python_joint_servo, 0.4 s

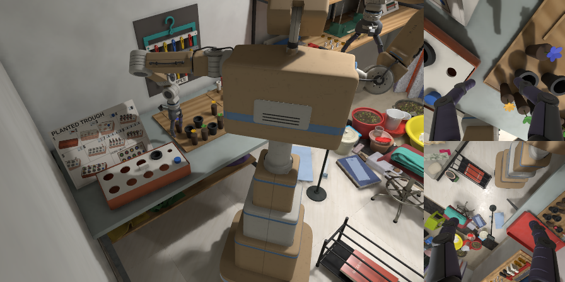R joints 153 33 -113 115 -83 52 74, 292 -251 527, 0 0 -100, 0 100 0, 126, tips 0 -74 146, 0 74 147. L joints 81 104 -127 114 -46 -15 -86, 113 536 120, 0 1 -100, 100 1 0, 71, tips 0 44 146, 0 -43 146. Torso joints 660. Base. Camera -996 -69 1127, 70 27 -66, 31 -95 -5
right.servo_j([2.669, 0.575, -1.972, 2.006, -1.452, 0.911, 1.295])
right.gripper.move(0.126)
right.move_thumb(0.000, -0.074, 0.146)
right.move_index(0.000, 0.074, 0.147)
left.servo_j([1.406, 1.815, -2.211, 1.996, -0.800, -0.270, -1.497])
left.gripper.move(0.071)
left.move_thumb(0.000, 0.044, 0.146)
left.move_index(0.000, -0.043, 0.146)
torso.move(0.660)
base.move(0.000, 0.000, 0.000)

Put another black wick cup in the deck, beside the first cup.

right.servo_j([2.671, 0.577, -1.969, 2.010, -1.451, 0.912, 1.300])
left.servo_j([1.380, 1.551, -2.115, 1.934, -0.871, -0.251, -1.305])
